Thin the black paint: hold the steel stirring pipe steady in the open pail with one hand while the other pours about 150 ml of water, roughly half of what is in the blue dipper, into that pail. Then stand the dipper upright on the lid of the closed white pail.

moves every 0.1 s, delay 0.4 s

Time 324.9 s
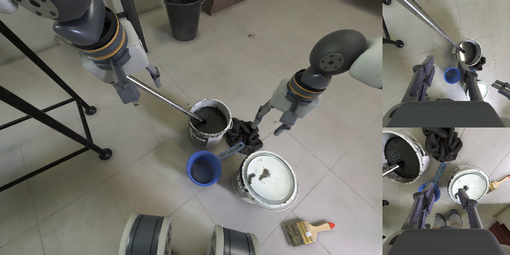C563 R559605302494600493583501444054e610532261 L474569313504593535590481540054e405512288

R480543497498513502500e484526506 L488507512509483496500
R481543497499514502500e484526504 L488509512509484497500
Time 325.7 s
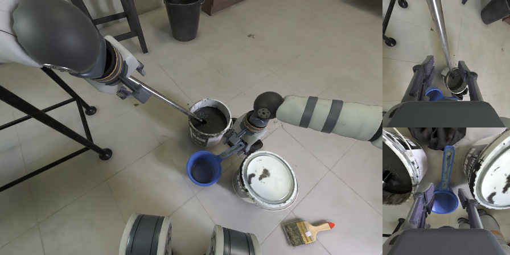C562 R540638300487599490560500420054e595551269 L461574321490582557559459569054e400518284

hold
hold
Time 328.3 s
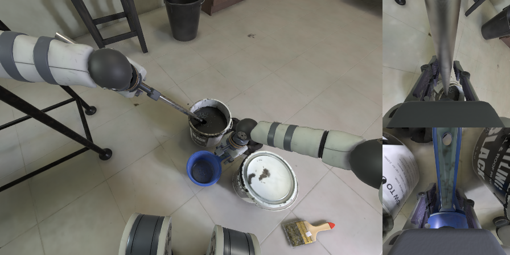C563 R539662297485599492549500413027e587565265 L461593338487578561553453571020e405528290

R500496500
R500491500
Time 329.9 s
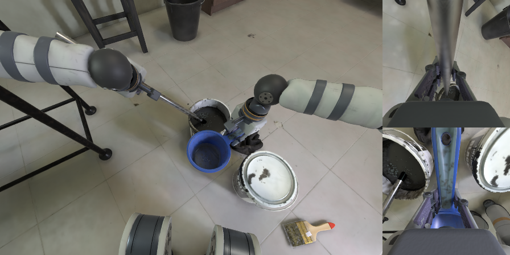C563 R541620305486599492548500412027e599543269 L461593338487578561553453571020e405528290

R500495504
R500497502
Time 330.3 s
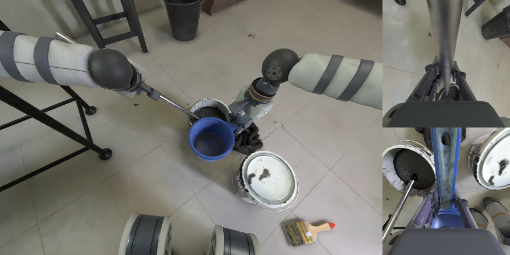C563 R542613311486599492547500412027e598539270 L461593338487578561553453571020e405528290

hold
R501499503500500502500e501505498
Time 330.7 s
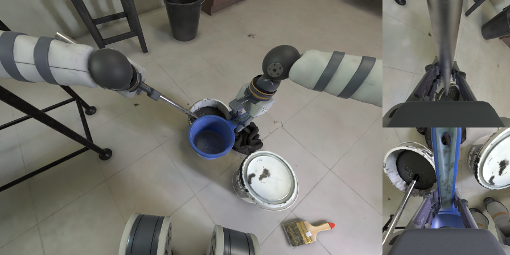C563 R542613311486599493547500412027e598539271 L461593338487578561553453571020e405528290

R505495527507501506500
R507494537510501507500
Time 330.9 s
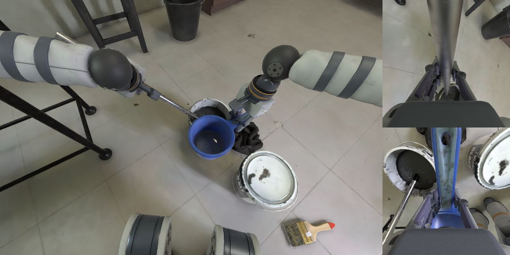C563 R542613312485599493547501412027e598539270 L461593338487578561553453571020e405528290

R509493544512501508500
R510492549514501508500e498505500
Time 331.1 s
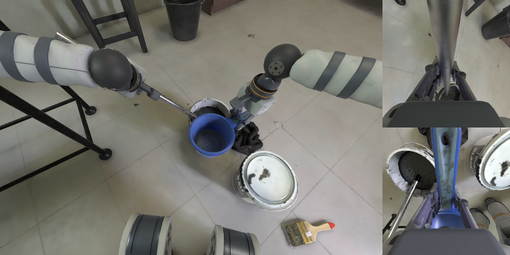C563 R543612315483599495546503411027e598540270 L461593338487578561553453571020e405528290

R510492551516502509500e497507501
R509494551517502510500e497510499
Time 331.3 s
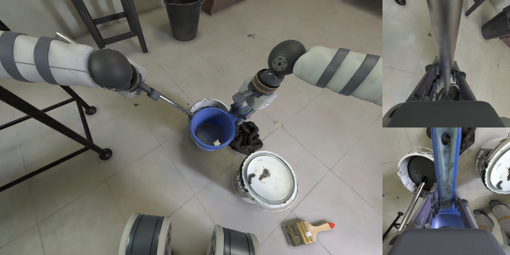C563 R545612322479598501545511412027e598540270 L461593338487578561553453571020e405528290

R507495547518502510500e497512499
R504498540519501510500
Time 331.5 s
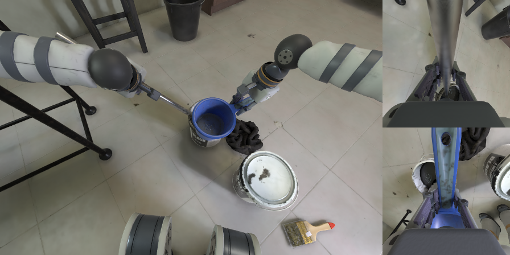C563 R547610331474596510544521413027e597540270 L461593338487578561553453571020e405528290

R501500533519501510500
R497504524518501510500
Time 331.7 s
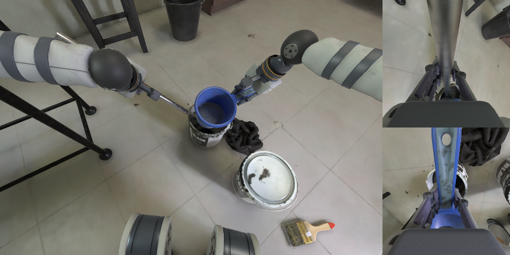C563 R548609342469592522541534415027e596542271 L461593338487578561553453571020e405528290

R494505516517500509500
R494506509516500508500
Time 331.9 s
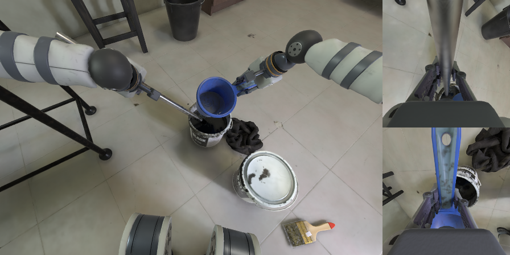C563 R549609350463587533538547420027e596545270 L461593337487578561553453571020e405528290

R495505505514500508500
R496505501511500507500
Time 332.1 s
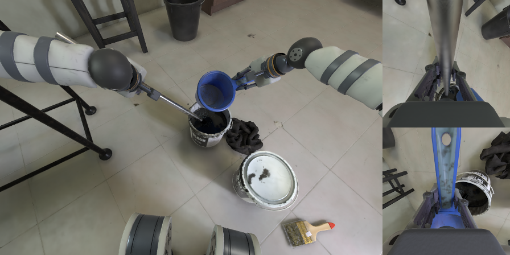C563 R549610356459580544534559426027e596548269 L461593338487578561553453571020e405528290

R497504500509500506500
R498503499507500505500
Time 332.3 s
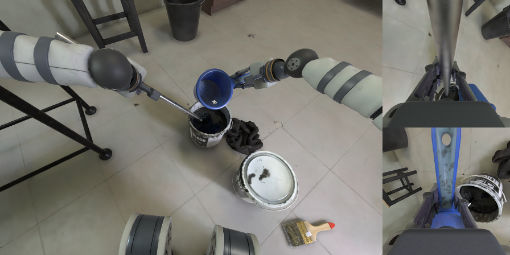C563 R548611358455572553531568434027e597552267 L461593338487578561553453571020e405528290

R499502499506500504500
R499501499506500504500
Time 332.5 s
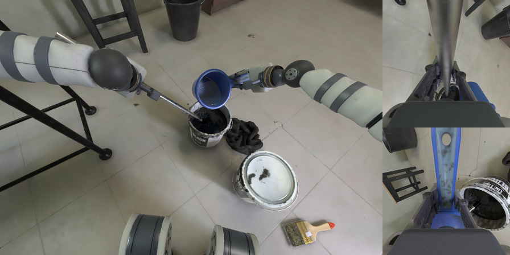C563 R547613359452565559528575440027e597555264 L461593338487578561553453571020e405528290

R499502498506500504500
R500502497506500504500
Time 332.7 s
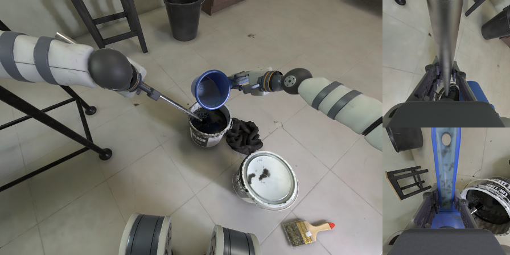C563 R547614359451561562526579444027e597557263 L461593338487578561553453571020e405528290

R501502497506500504500
R501502497506500504500
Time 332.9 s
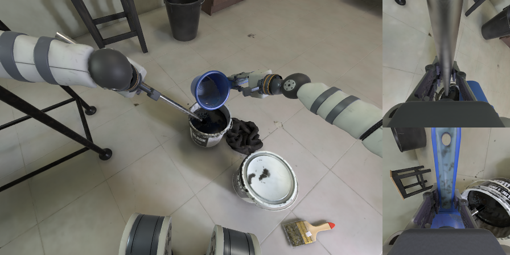C563 R547614359450557565524581447027e598559261 L461593338487578561553453571020e405528290

R501502497506500504500
R501502496506500504500
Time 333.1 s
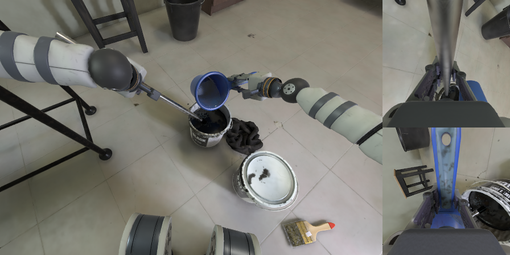C563 R547615358448553567523584451027e598562260 L461593338487578561553453571020e405528290

R501502496506500504500
R500503497506500504500
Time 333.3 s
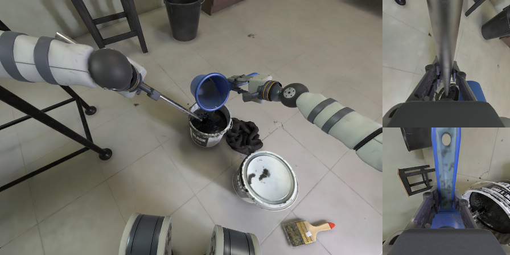C563 R547616358447549569521586454027e597564257 L461593338487578561553453571020e405528290

R500503497505500504500
R501502497504500503500
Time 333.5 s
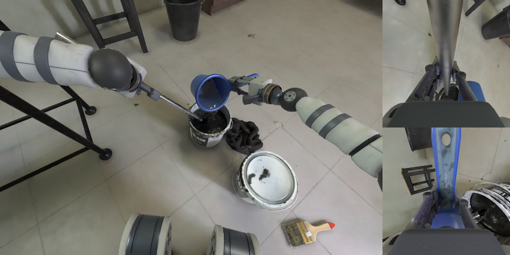C563 R547616357446545571519589458027e597568255 L461593338487578561553453571020e405528290

R501501498503500503500
R500500499
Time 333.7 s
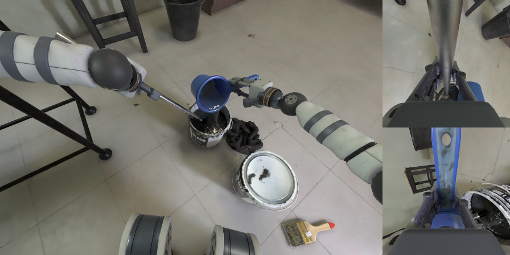C563 R548617357445541573518591462027e595571253 L461593338487578561553453571020e405528290

hold
hold
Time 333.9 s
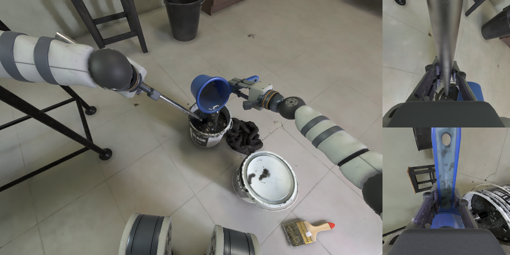C563 R548618356445538574516592465027e594574251 L461593338487578561553453571020e405528290

hold
R499497501497500500500
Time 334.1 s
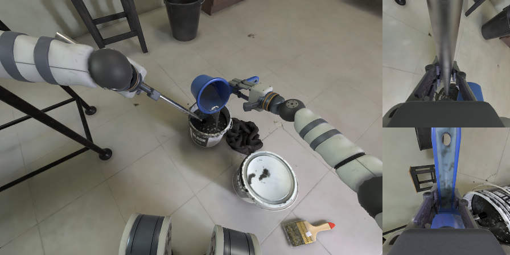C563 R548618356444537575515593466027e593575250 L461593338487578561553453571020e405528290

R498495502494500498500
R496492505490499496500
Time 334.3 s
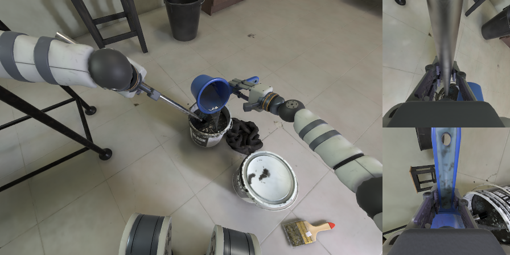C563 R548618356445537575515593466027e593575250 L461593338487578561553453571020e405528290

R496491506486499494500
R499490505483500493500e507458529
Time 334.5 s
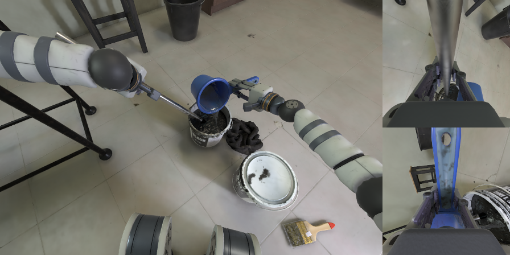C563 R548618356445538574515592465027e593574251 L461593338487578561553453571020e405528290

R502489503482500492500e502462525
R504488499482500492500e499468521
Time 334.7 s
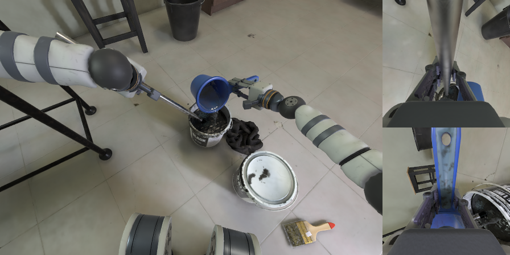C563 R547616357446544572518589459027e596569255 L461593338487578561553453571020e405528290

R505488496482500492500e497473517
R508488490481501492500e498476513
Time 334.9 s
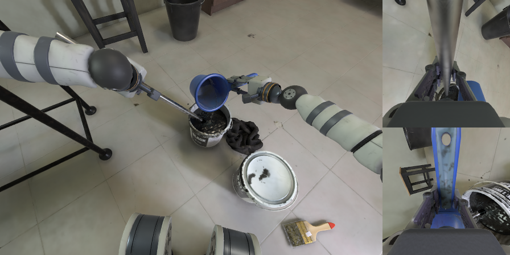C563 R546615358448555566524583449027e598560261 L461593338487578561553453571020e405528290

R512489484481501492500
R520491471482500493500
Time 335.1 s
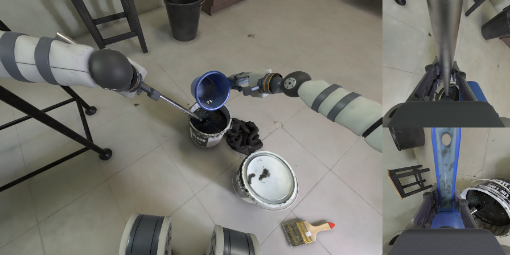C562 R542612359450566556531574441027e595553268 L456593336485578561551453573020e402528287

R527493460483500494500
R531494452484500494500
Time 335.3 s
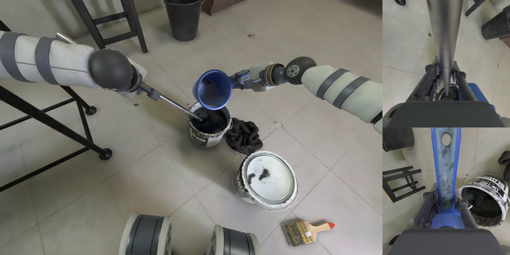C562 R543610358455576547535564432027e594547271 L456593336485578561551453573020e402528287

R531496450486500495500
R531497450488500496500e528490474
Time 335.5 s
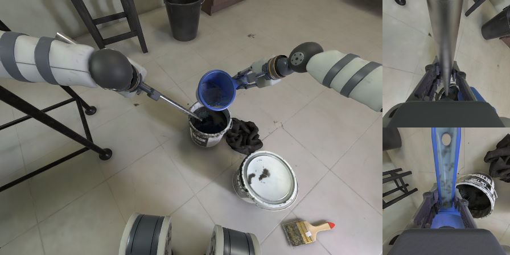C563 R552609352462584539537553423027e598544269 L461593338487578561553453571020e405528290

R531499449488500496500e526493472
R531499449489499497500e525494469
